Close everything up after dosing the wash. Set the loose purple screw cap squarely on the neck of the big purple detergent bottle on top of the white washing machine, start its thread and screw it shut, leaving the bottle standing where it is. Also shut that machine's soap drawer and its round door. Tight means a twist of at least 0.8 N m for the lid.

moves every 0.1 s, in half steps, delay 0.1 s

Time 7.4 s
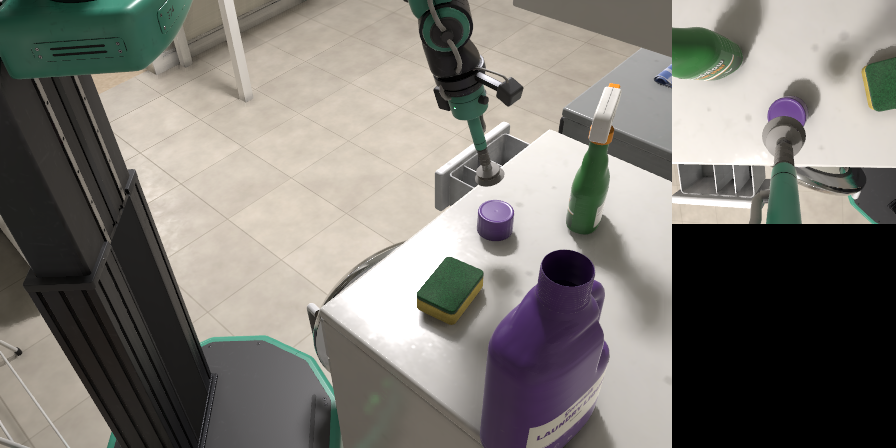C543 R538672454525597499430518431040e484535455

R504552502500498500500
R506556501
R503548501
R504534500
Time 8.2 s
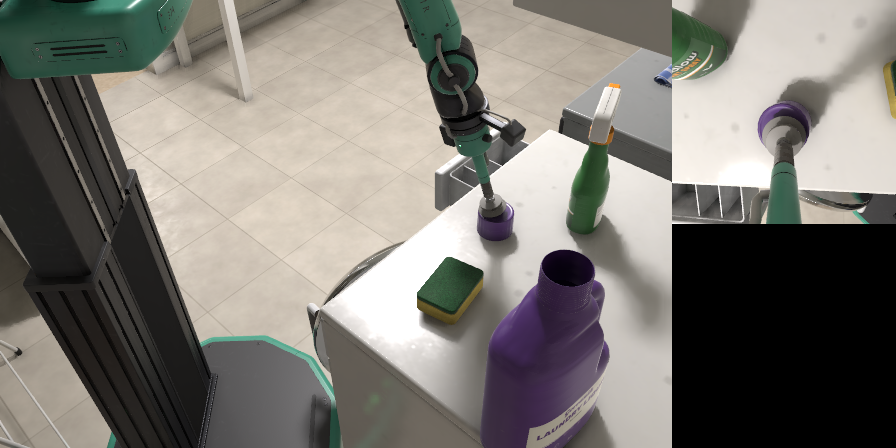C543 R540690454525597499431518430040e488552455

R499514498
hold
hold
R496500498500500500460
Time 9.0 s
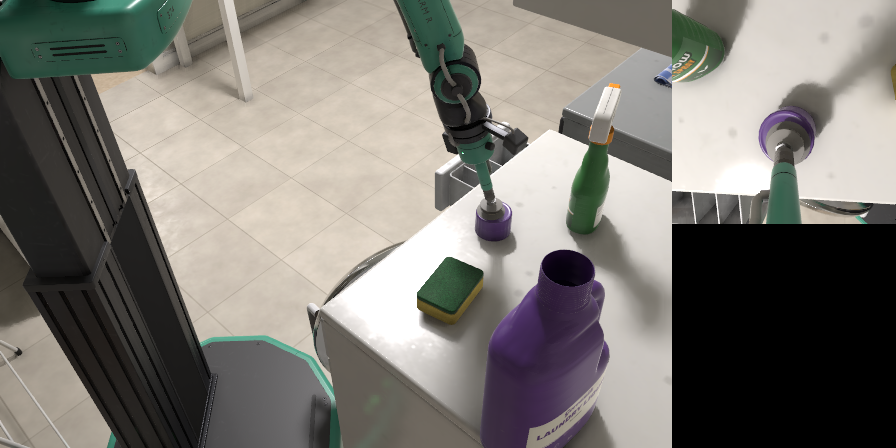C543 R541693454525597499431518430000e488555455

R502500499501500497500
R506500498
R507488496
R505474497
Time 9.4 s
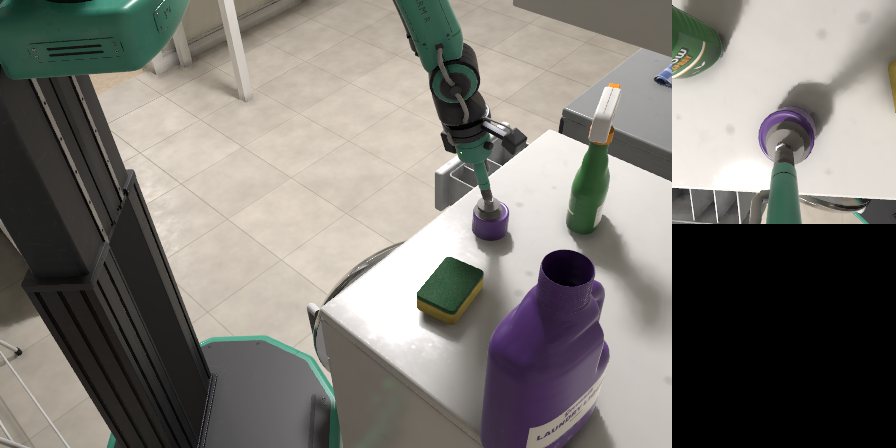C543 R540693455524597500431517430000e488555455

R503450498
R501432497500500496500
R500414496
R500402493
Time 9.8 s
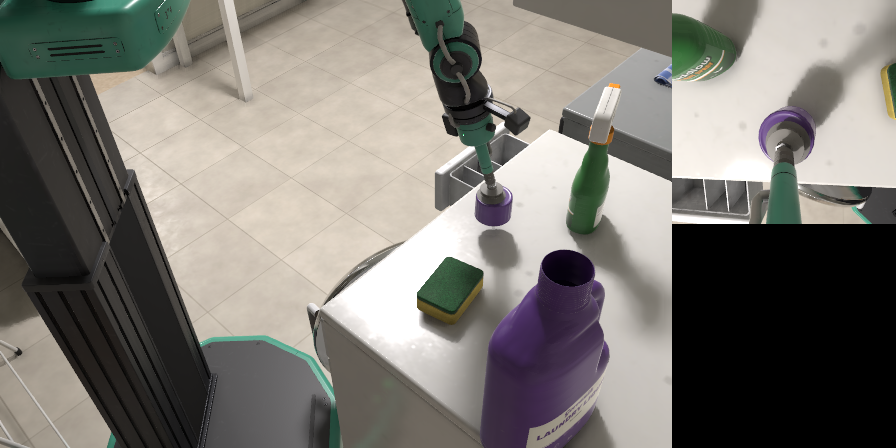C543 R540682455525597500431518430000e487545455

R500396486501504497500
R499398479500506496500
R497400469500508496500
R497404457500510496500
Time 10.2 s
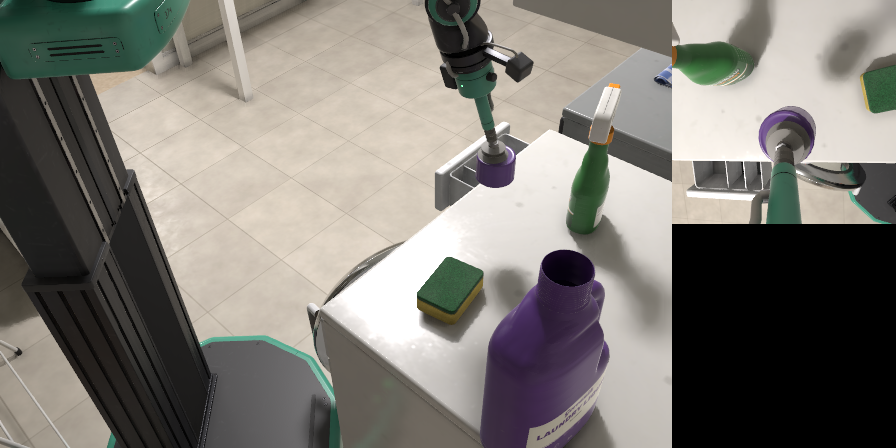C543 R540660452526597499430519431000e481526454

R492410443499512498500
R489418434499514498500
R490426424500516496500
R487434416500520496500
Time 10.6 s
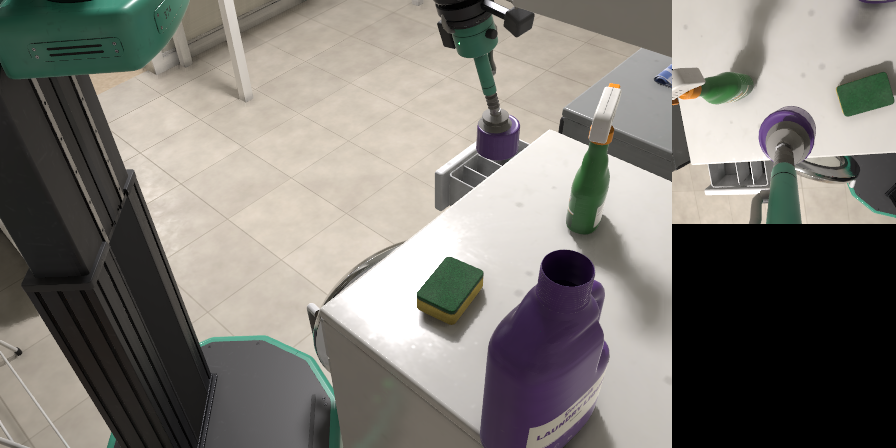C543 R538640442526596497424519438000e472511449

R484446408498522497500
R486454403498522497500
R485464398497522495500
R484470396495524496500
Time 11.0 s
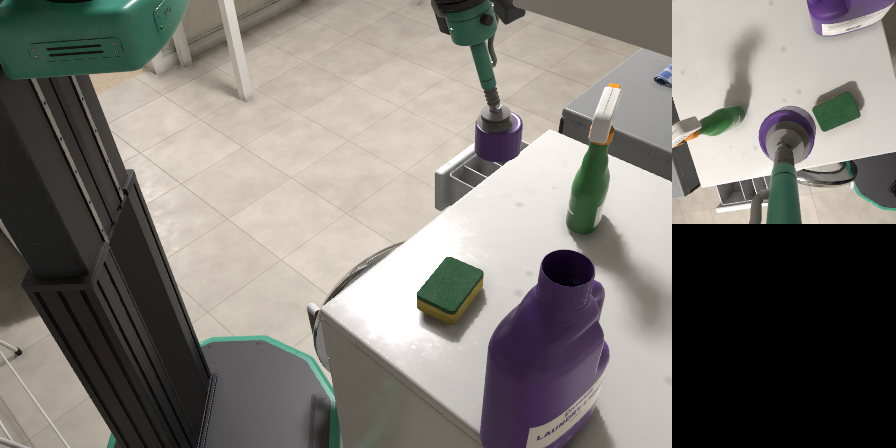C543 R534628423527596494416520450000e464504442

R483474395495524496500
R483474395497524495500
R482474393498522497500
R483476395496522498500
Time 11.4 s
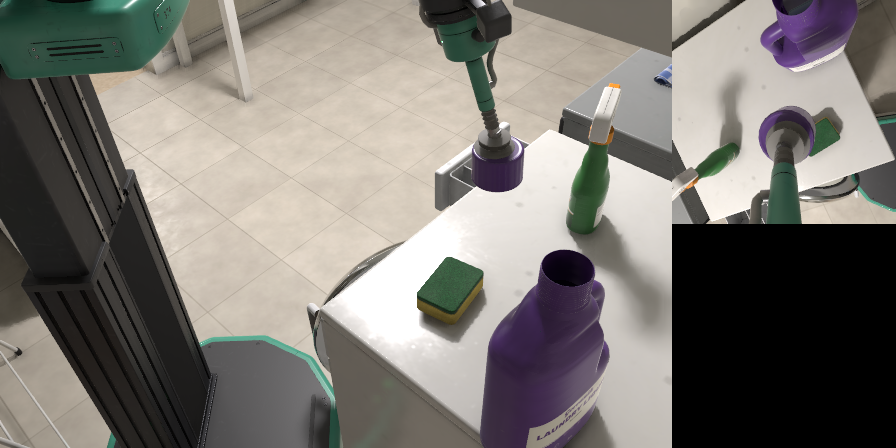C543 R530621401526596489409521464000e460502434

R486478407495520496500
R488482422495516496500
R492488443496512498500
R497492462496508498500
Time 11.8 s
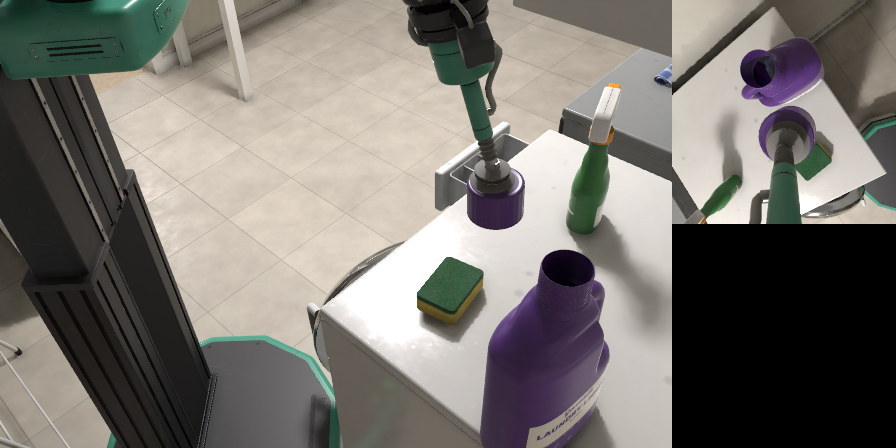C543 R526616382525596485405521477000e457502427

R500498478495504496500
hold
hold
R503500498
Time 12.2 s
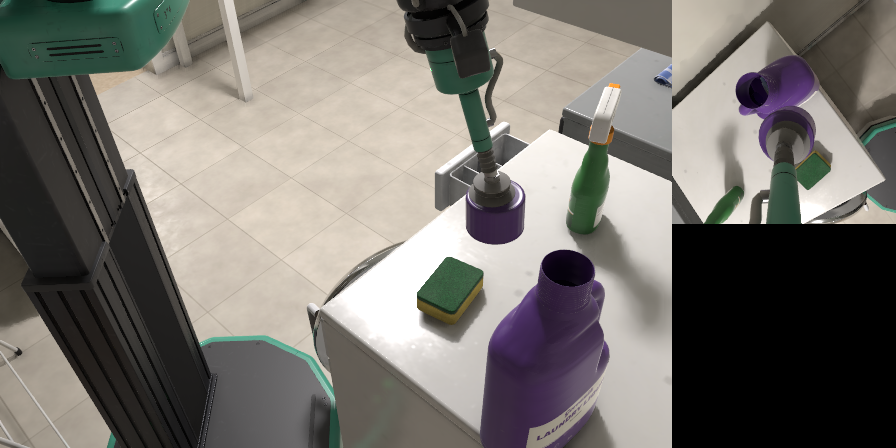C543 R525615377525595483404521480000e457503425

hold
R503502498497502495500
R510504494
R522506486496500498500
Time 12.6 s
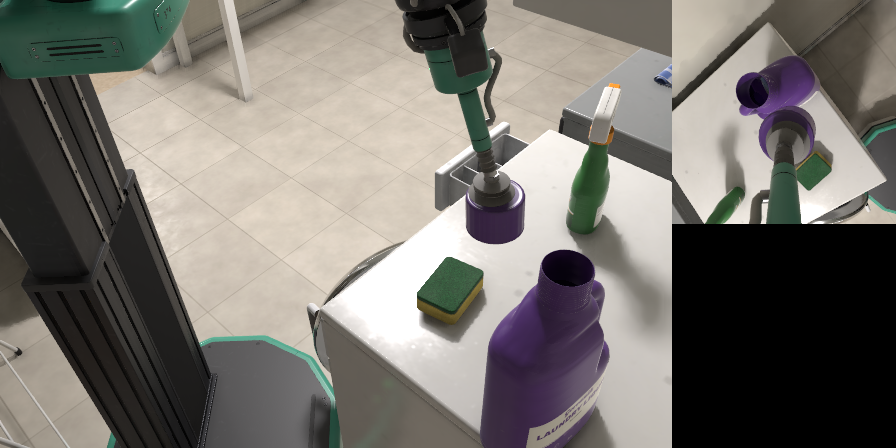C543 R525615377526595482404522481000e456503425

R537508476
R552512470
R553512468
R544510472497500495500
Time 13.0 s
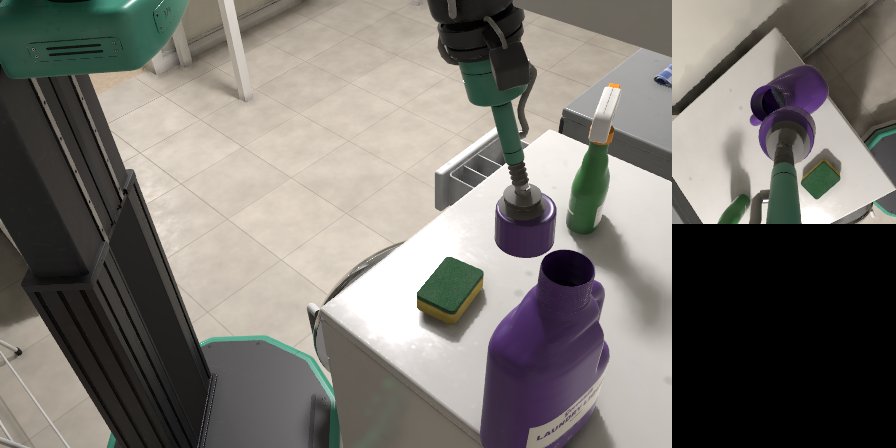C543 R534617372525595482404521480000e461508423

R531510478
R524510482
R520514487
R515518490
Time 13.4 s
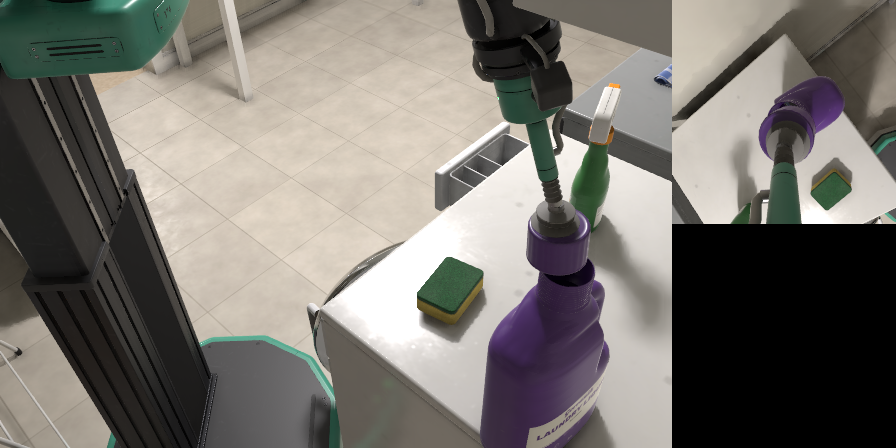C543 R540619369526595482404522480000e465514420

R512518493
R510514494
R507512493
R507510493
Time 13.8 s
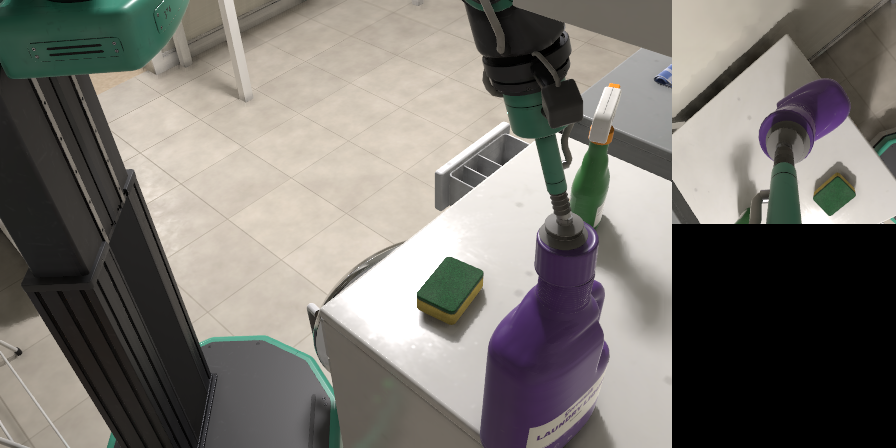C543 R541622368526595482405522480000e467517419

R507512493
R509514492
R509516492
R508520495
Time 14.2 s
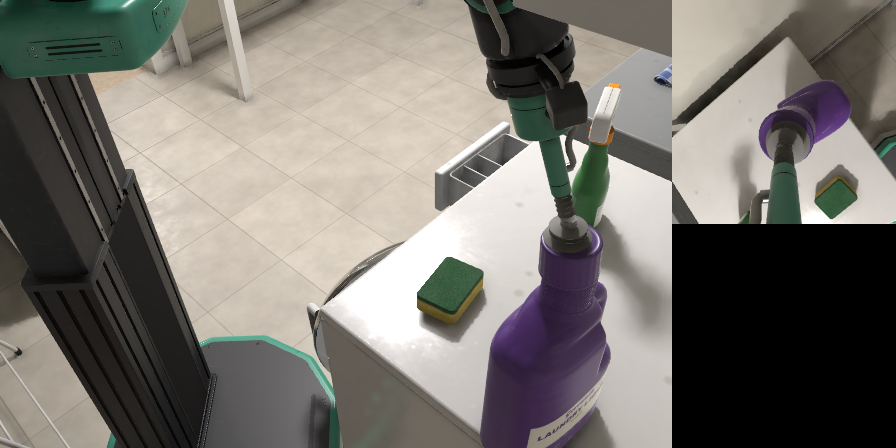C543 R542622367526595481404522480000e468519418

R503522498
R500524500
R499528503504498502500
R499534503507500507500
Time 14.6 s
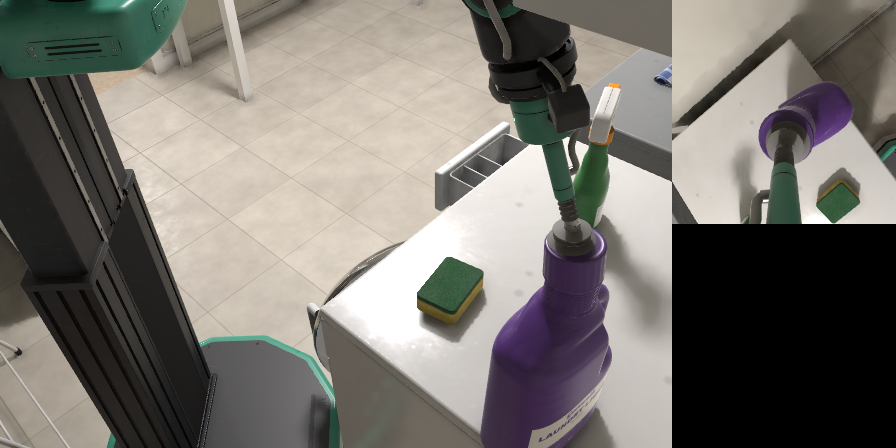C543 R543623366527594480405523480000e469520418

R499542503507500507500
R496550505506500506500
R493554504
R503532493
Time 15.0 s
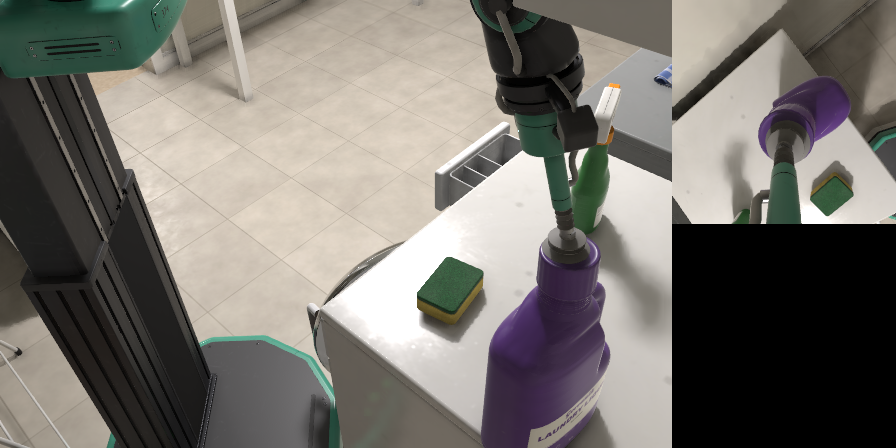C543 R542629367521596484404518481000e471524417

R501512494
hold
hold
hold
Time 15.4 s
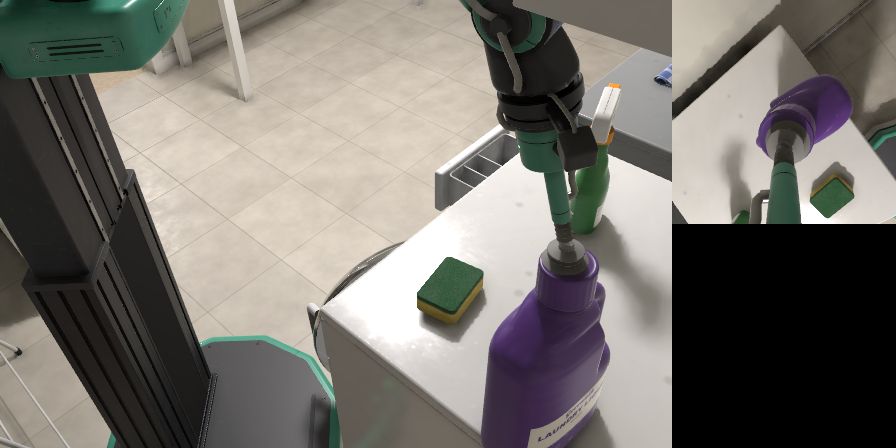C543 R542631367522597485404519481000e471526416

R502506496500500500530
hold
hold
R501504497
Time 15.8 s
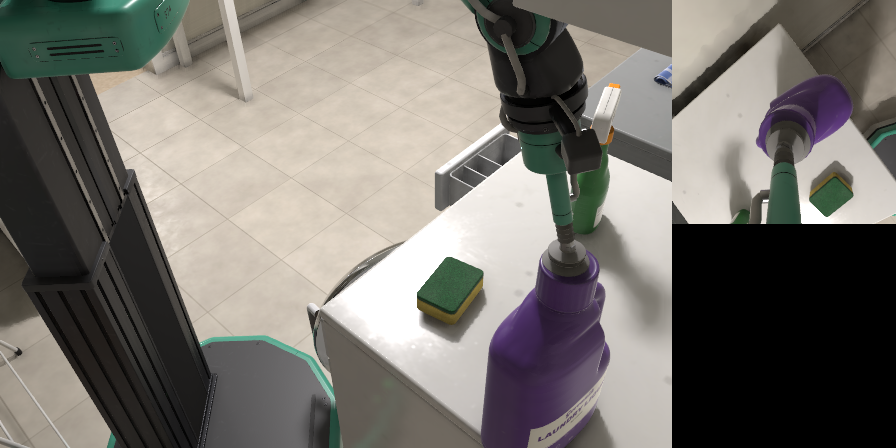C543 R543631367521597486404518481040e471527416

hold
hold
R497496502
R493486504
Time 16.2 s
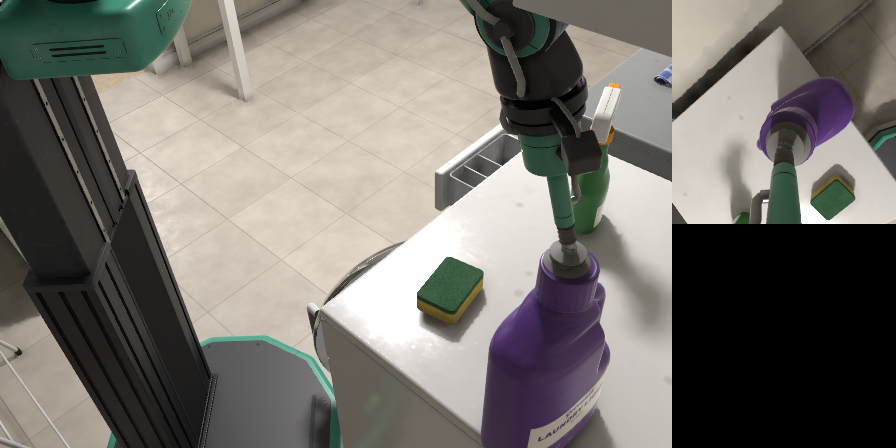C543 R543631366522597485404519481040e471525416

R488472507
R486470509
R490476506
R494488502
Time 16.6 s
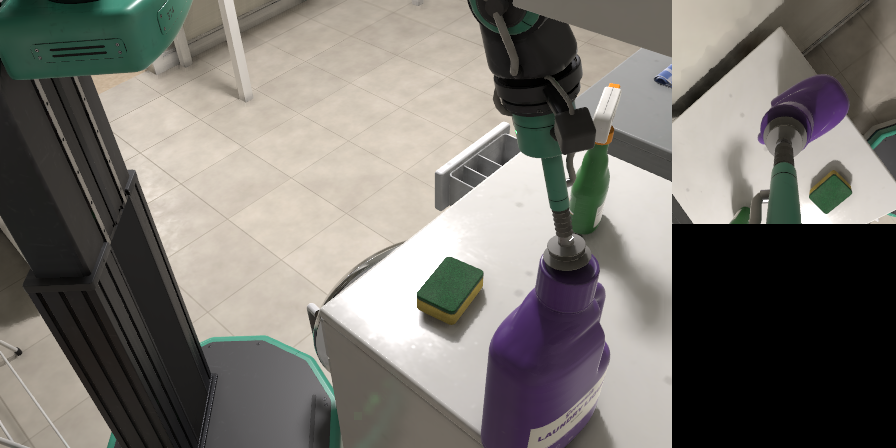C543 R541626368522597485404519481040e469521417

hold
hold
R498498501
hold
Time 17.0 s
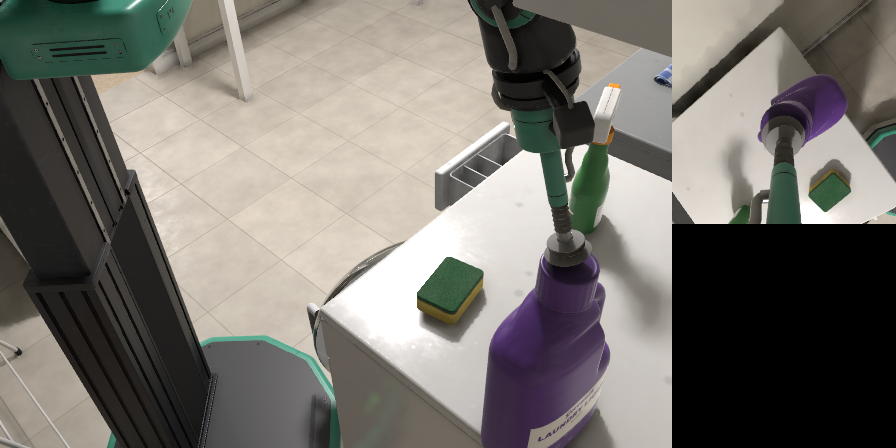C543 R541625368521597485404518481040e469520417

hold
R497498502
R497498502
R497498502
hold
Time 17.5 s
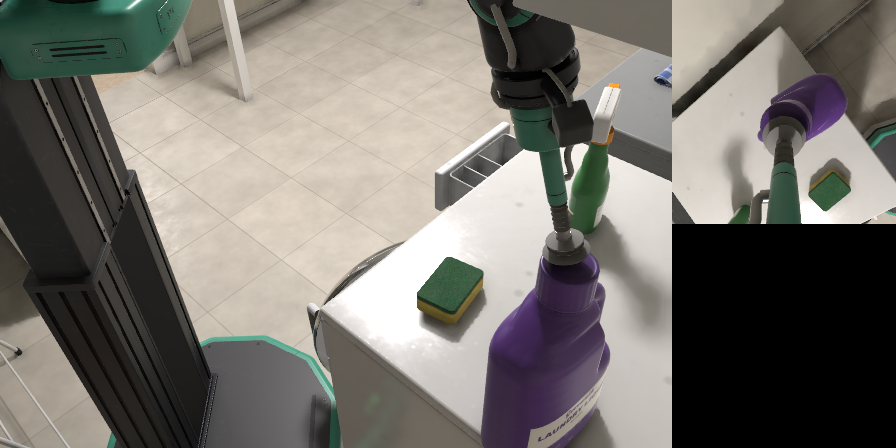C543 R541625368521597485404518481040e469520418

hold
R501512497
R503524493
R503530493
R503526493
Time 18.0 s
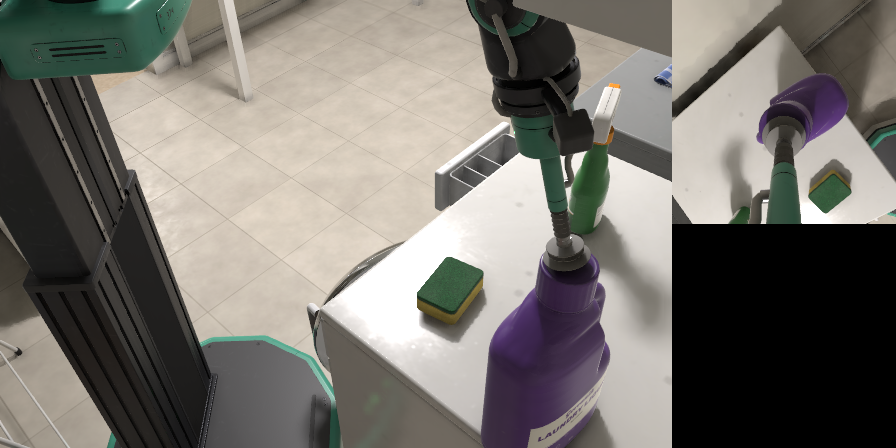C543 R542628368521597485404518481040e470522417

R502528496
R501530497
R497528499
R494524502
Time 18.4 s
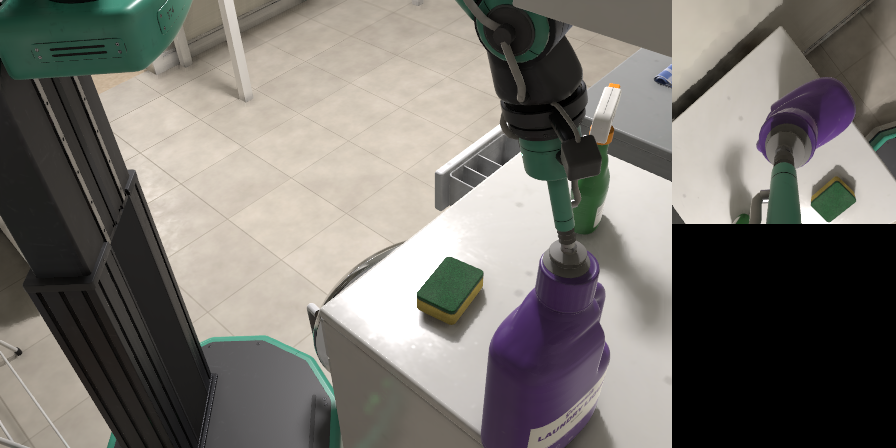C543 R543633366522596485404519481040e471527416

R490526504
R489532505
R487538506
R485542507
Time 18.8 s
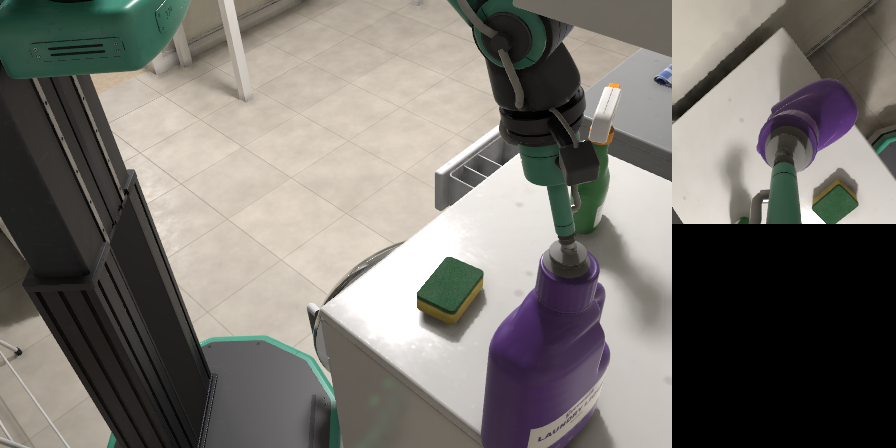C543 R544634366523596484404520480040e472527415

R485544507
hold
R485544507503500505500
hold
hold
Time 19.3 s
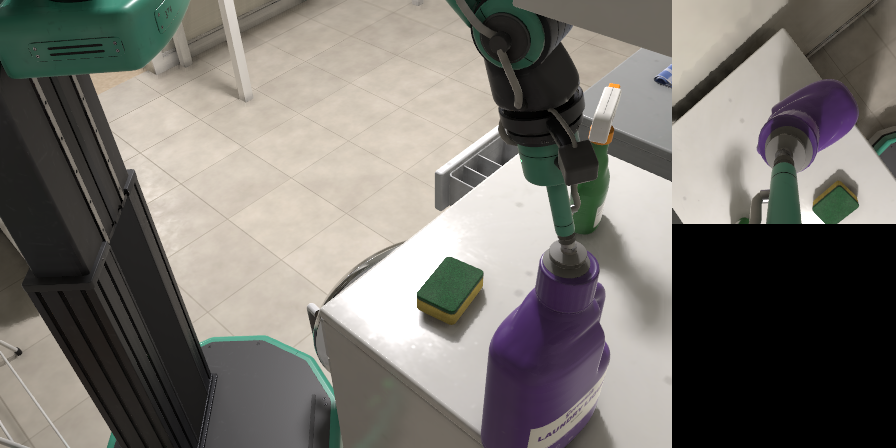C543 R544634366523596484404520480040e472528415

R487544506504500502460
R490544504
R492544503
R494544502503500505500
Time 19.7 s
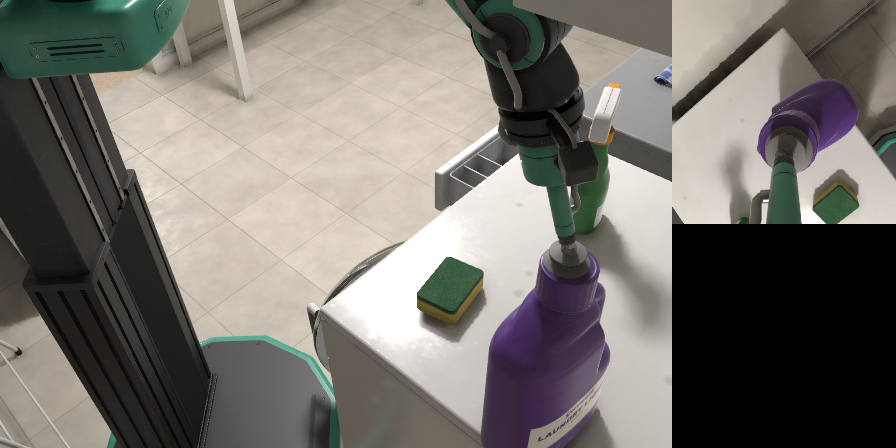C543 R544634366523596484404520480000e472528415

R496544500
R496544500504504502500
R497544499507522500500
R496544500514546496500
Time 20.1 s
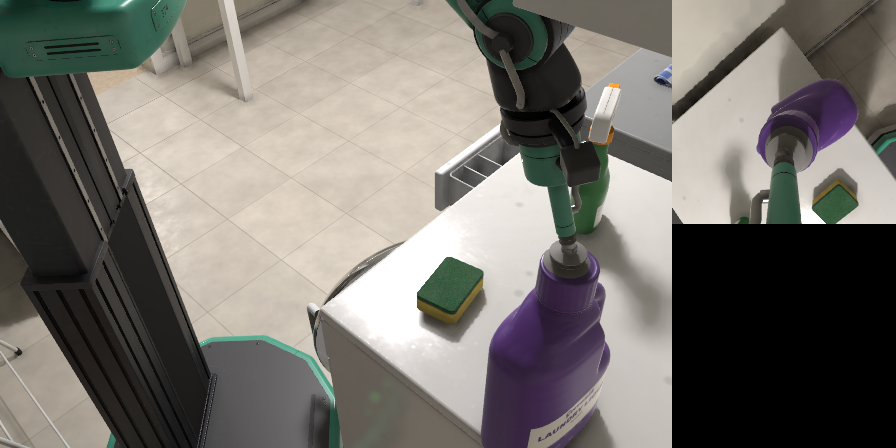C543 R544634366523596484404520481000e473530415

R494546502521578489500
R494546502526604481500
R496546500530616476500
R496548500529618475500
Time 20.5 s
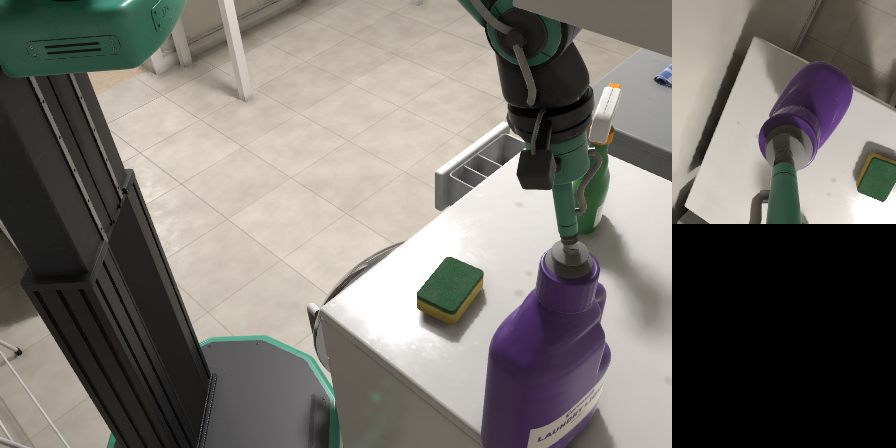C543 R544634366519597484409523534000e474532415

R493548500527618476500
R491548501527618476500
R487550501526618477500
R486550504529618479500
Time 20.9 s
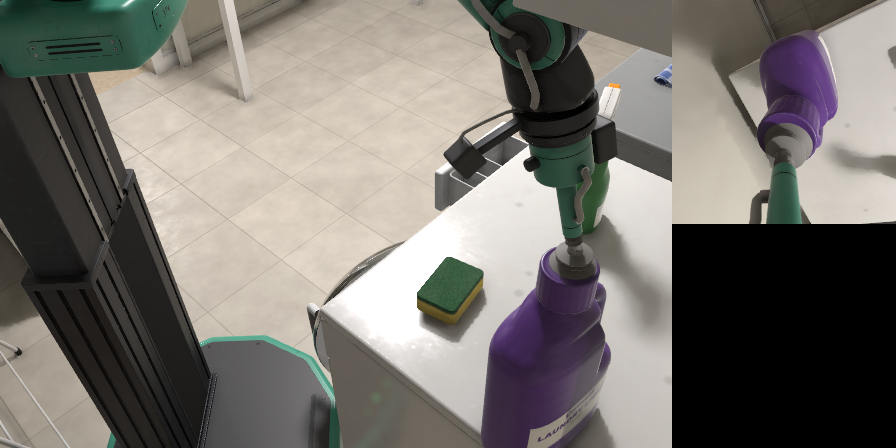C543 R545634366520597485471521594000e474532415

R484552508532618480500
R485552507532618480500
R488554507530618476500
R488554507529616475500
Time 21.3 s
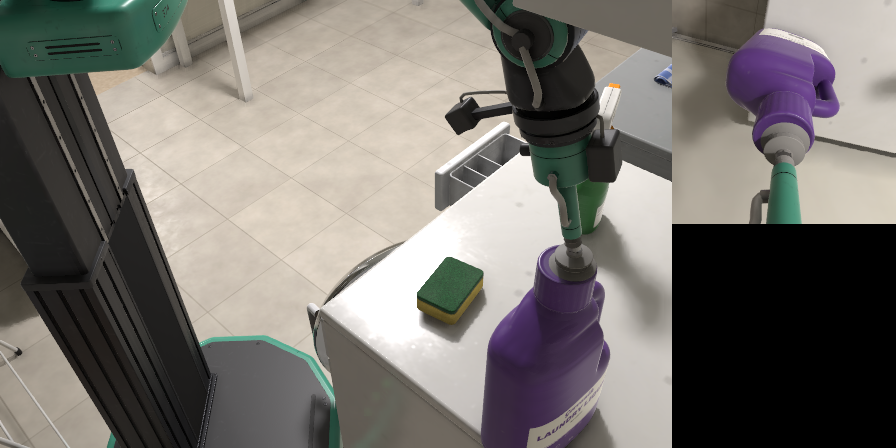C543 R544634365519597484556503583000e474533415

R489554509527618476500
R488554510527618478500
R486556516529618479500
R487556520532616480500
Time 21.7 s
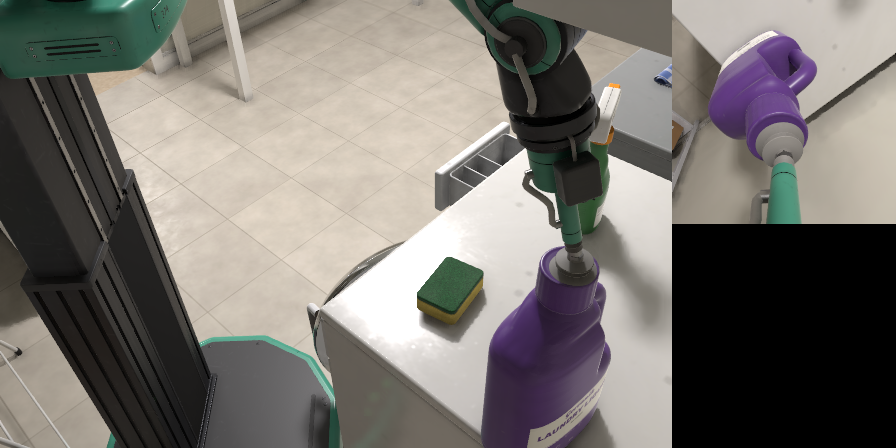C543 R544634364521596483598481510000e473532414

R488556519532618480500
R495558515530618476500
R497558514527620476500
R497556514524612478500
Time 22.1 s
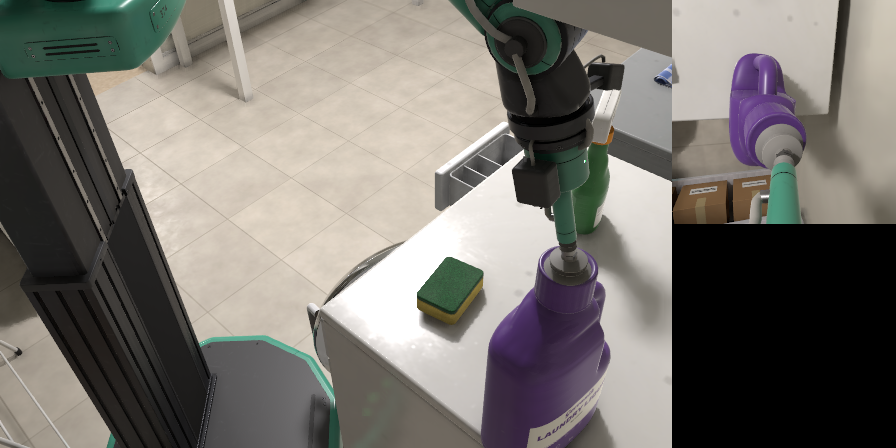C543 R543634364519597485567476430000e473533414

R498556515519588481500
R494556513514562489500
R491556513515544493500
R491556513515534493500
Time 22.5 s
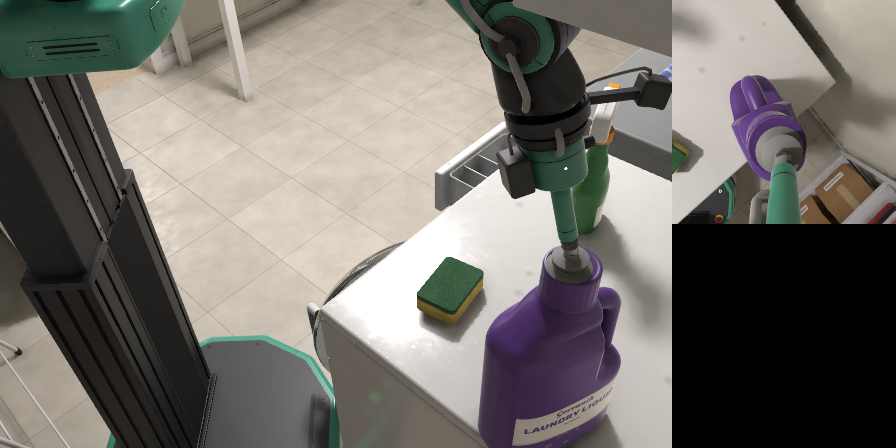C543 R544634365521596483510480403000e473532415

R491558513513530494500
R490556511513526494500
R490556511513524494500
R490556511511518495500
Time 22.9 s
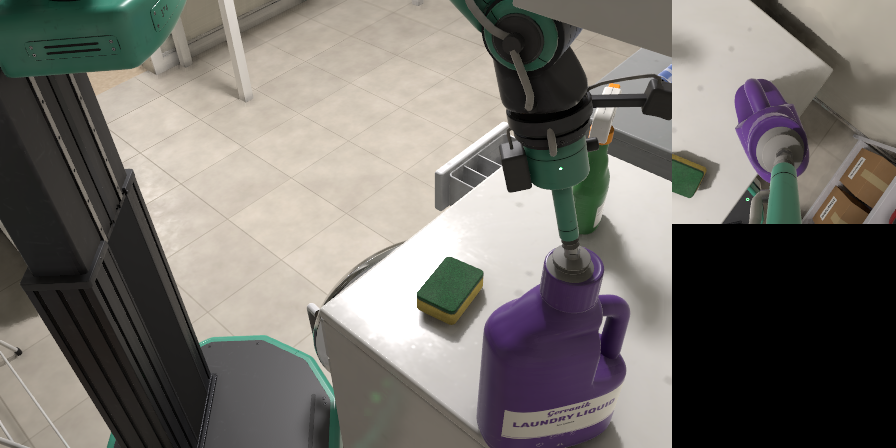C543 R544634365521596483490484402000e473532415

R490556514510512496500
hold
R491556513
hold
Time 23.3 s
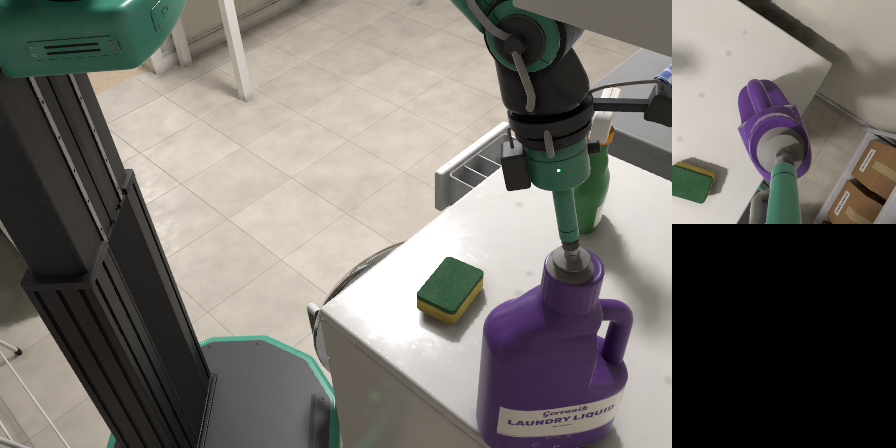C543 R544634365520596483483487402000e474533415

hold
R491558513
R490560514
R490562514
R490564514
R488566515
hold
R488566515508512495500
R488566515510522494500
R488566515512526493500
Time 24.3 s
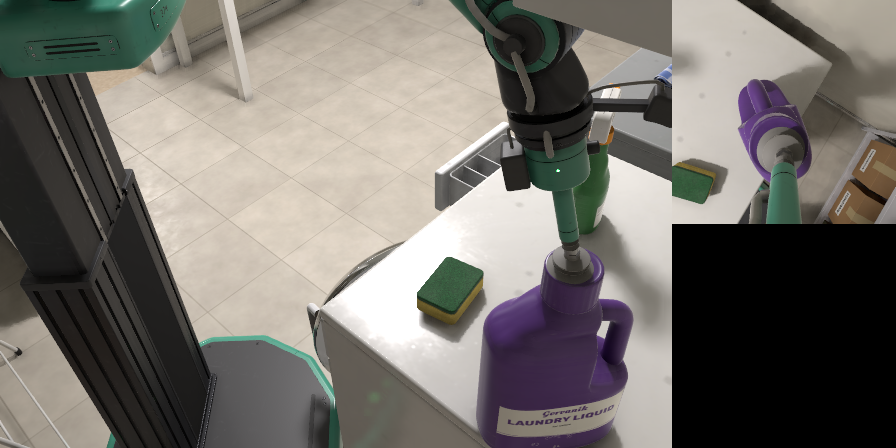C543 R544634364520596483480487403000e474533415

R491566515512526493500
R492566514512526493500
R492566514511526491500
R492566514509516492500
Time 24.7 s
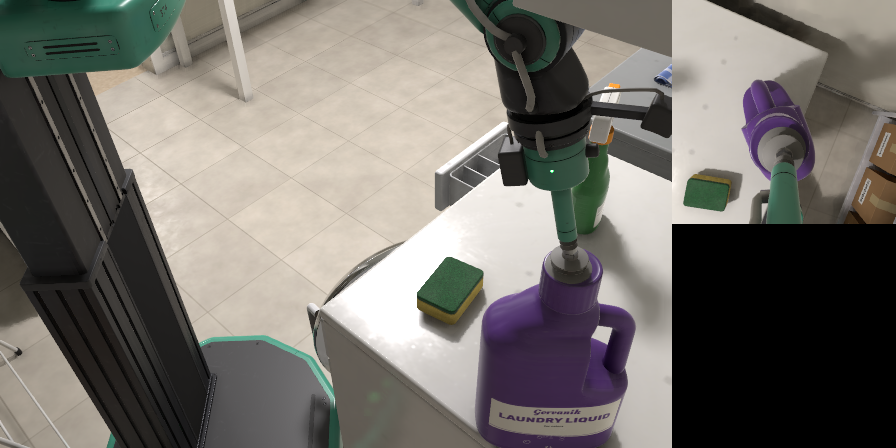C543 R543634365519597483464491407000e474533415

R491566513506508494500
hold
hold
R495552510
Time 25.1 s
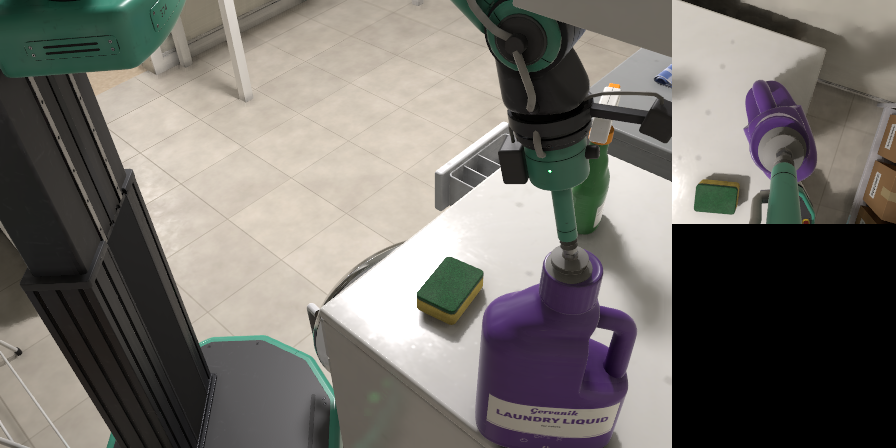C543 R543634365519597484459493409000e474533415

R495536508
R496520505
R497506502503500493500
R498504501500486496500
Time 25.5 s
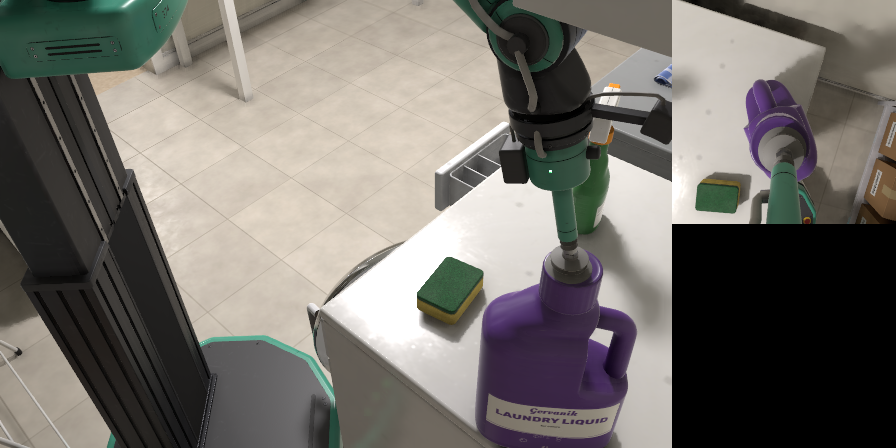C543 R543634365518597484458493410000e473532415

R501504502494468499500
R502504499491452501500
R502504496488440503500
R505504492484436505500
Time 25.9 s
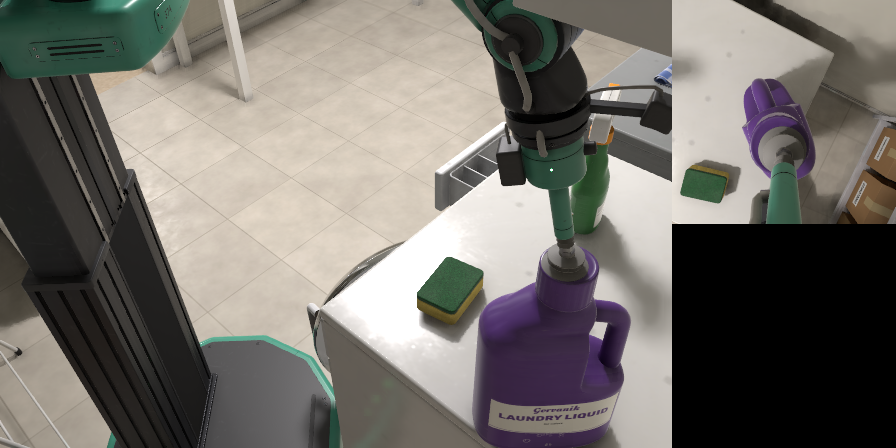C543 R543634366519597486478491403000e472531415

R506504494481438507500
R505504497483446506500
R503504501485456507500
R502506499489474505500
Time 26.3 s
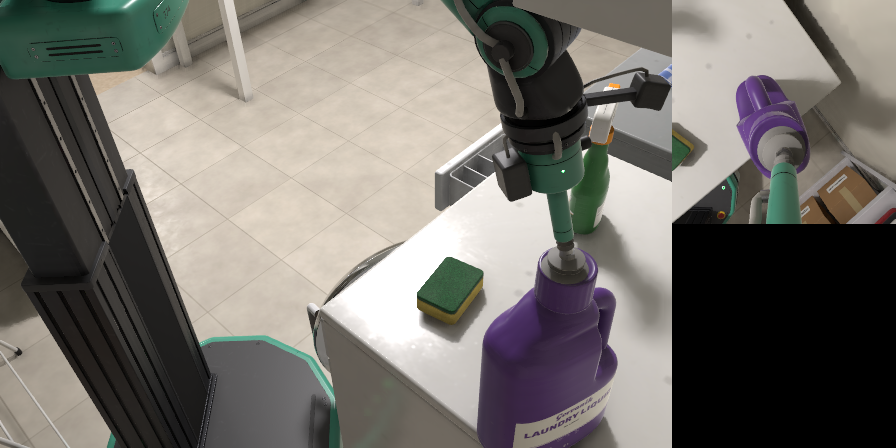C543 R543634365522597487521483404000e472530414

hold
hold
R499518498
R497530499
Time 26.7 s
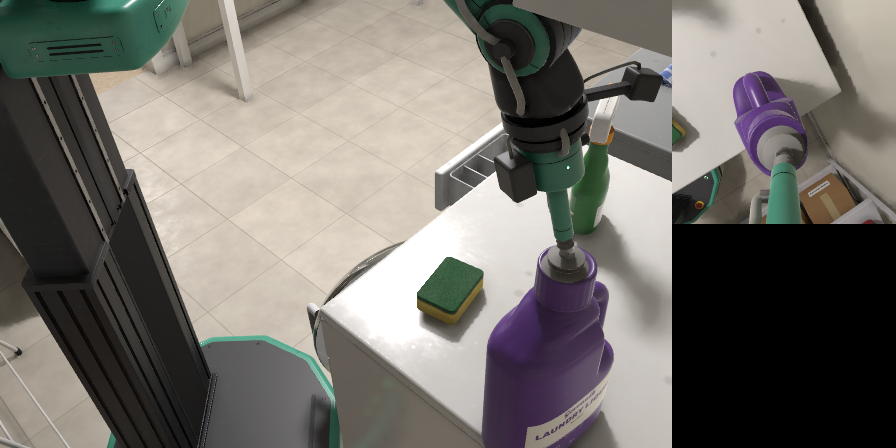C543 R543634365521597487532481407000e472530414

R493540504496498500500
R490550506
R488558507
R486564509497500502500
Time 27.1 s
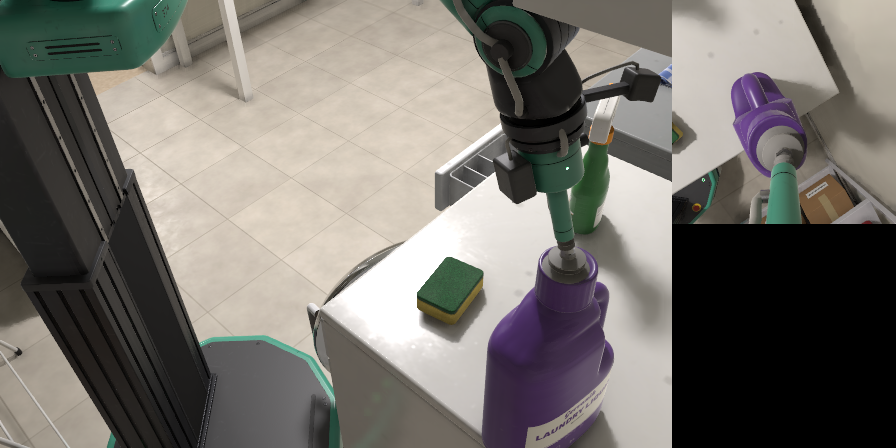C543 R543634365522597486532480407000e472531414

R485564510499506503500
R483564511503516501500
R484564512504522500500
R485564514504522500500
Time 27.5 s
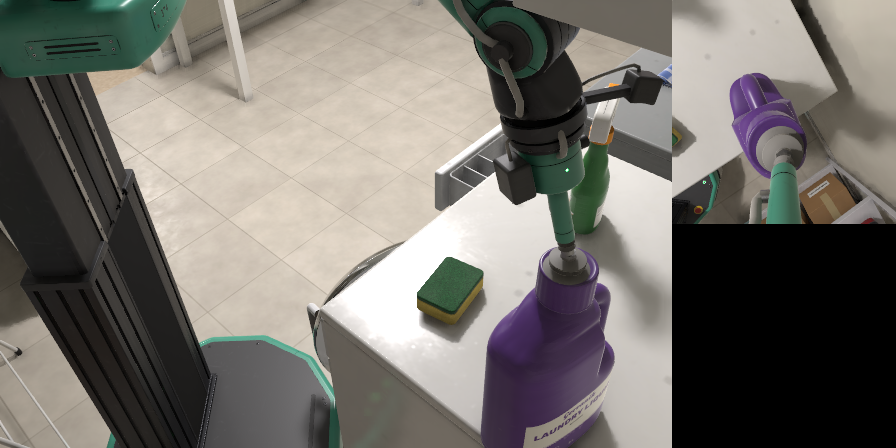C543 R543634364522596485527479406000e472532414

R488562515505522497500
R489562516507522496500
hold
R491562520503508498500
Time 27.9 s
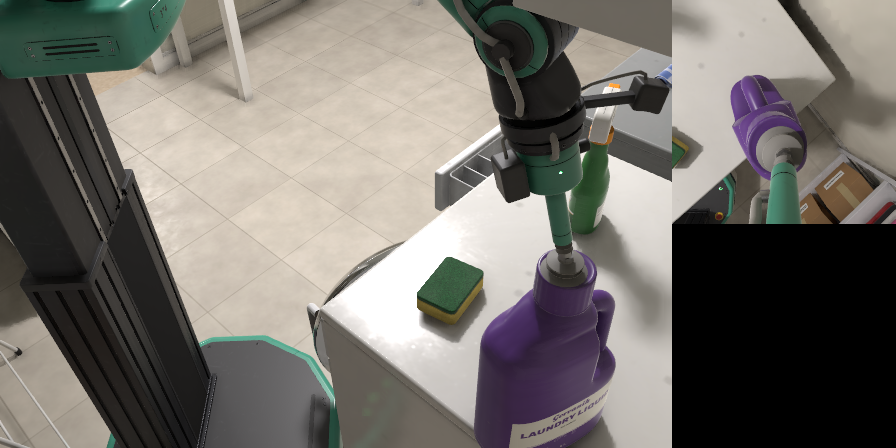C543 R542634364521596484513481403000e472532414

hold
hold
R494564516504502500500
R495564515
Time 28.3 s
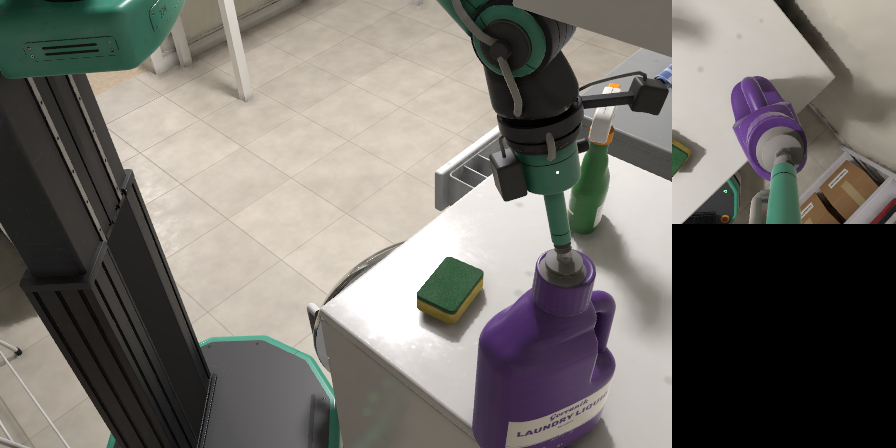C543 R542634364521596484510481402000e472531414

R496564517504504500500
R496566517504508500500
R496566517505512497500
R495566515506514498500
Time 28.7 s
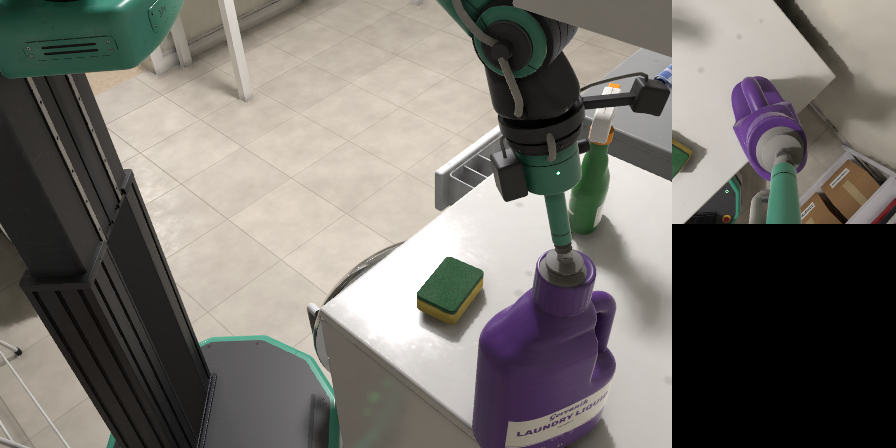C543 R542634364521596484509482402000e473532414

R494566513506514498500
R494566513508514497500
hold
hold
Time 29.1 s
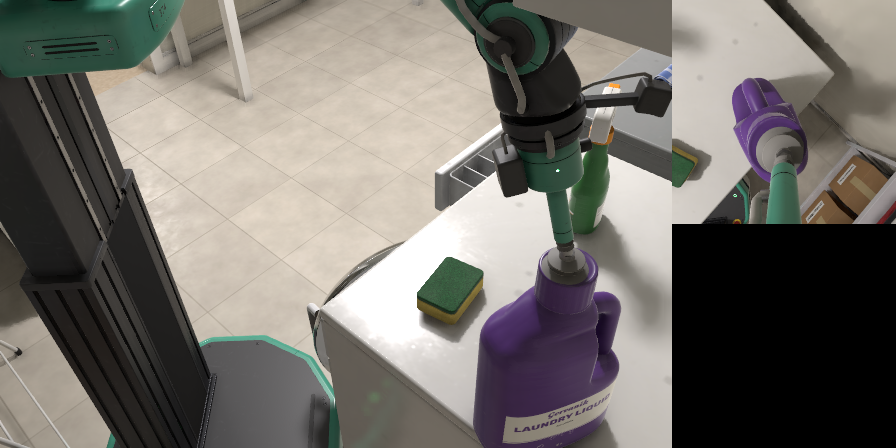C543 R543634364521596483501482402000e473532414

R492550510504500500530
R495534508504498500500
R496520505504498500500
R497508502
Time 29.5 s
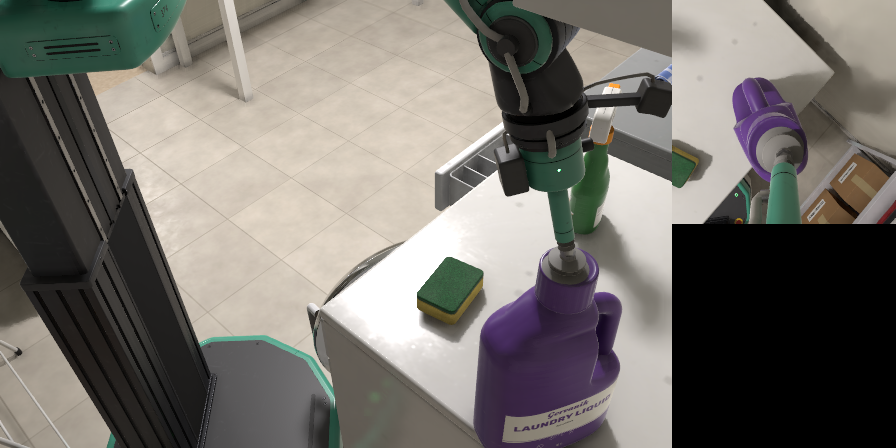C543 R543634364520596483501483401040e473532415

R495502503
R497498502
R493482504
R486466509
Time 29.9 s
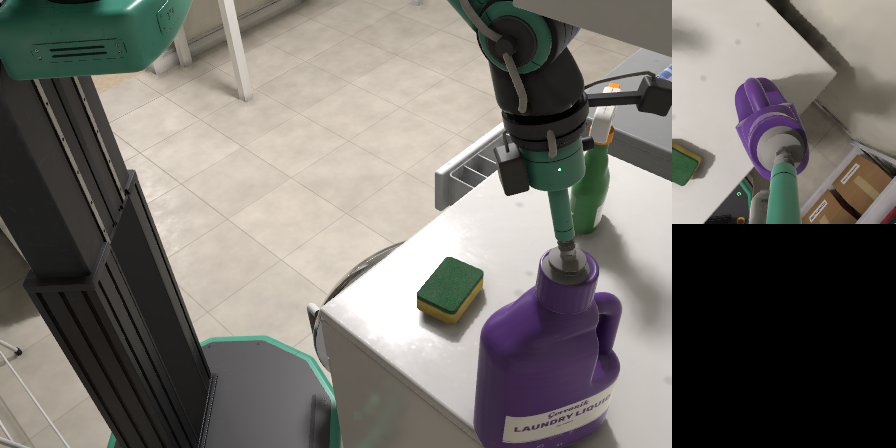C543 R543634365521597485502484401040e471528415

R468452520
R445448537
R426458552
R412480563
